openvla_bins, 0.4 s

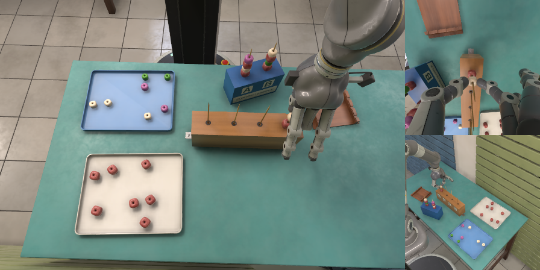R 228 -52 607, -1 41 91, -5 91 -41, 16, tips 0 -20 176, 30 106 171, 0 19 178, -30 105 171. Base. Camera 1512, 1 -37 -93

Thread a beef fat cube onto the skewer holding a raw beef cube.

128 133 143 128 128 128 30 128 124 129 128 128 128 128 134 130 128 128 128 128 128 128
